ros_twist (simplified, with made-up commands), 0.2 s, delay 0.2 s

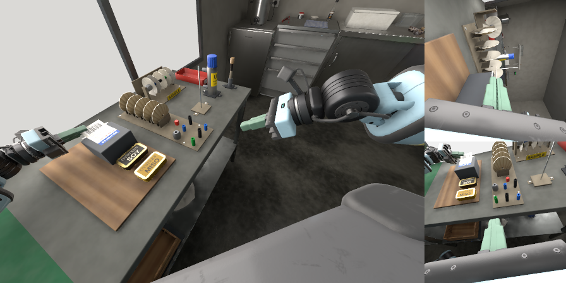R 465 -203 956, 51 60 -62, 77 -64 0, 0. L 698 304 875, 53 -85 -8, -27 -26 93, 1. Base. Camera 213 -24 1225, 63 -20 -75, -30 -95 0

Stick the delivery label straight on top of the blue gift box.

right_twist: {linear: {x: 0.000, y: 0.000, z: 0.000}, angular: {x: 0.00, y: 0.00, z: 0.00}}
right_gripper: {position: 0.000}
left_twist: {linear: {x: -0.008, y: -0.008, z: 0.034}, angular: {x: 0.00, y: 0.00, z: 0.00}}
left_gripper: {position: 0.000}
cmd_vel: {linear: {x: 0.000, y: 0.000}, angular: {z: 0.00}}
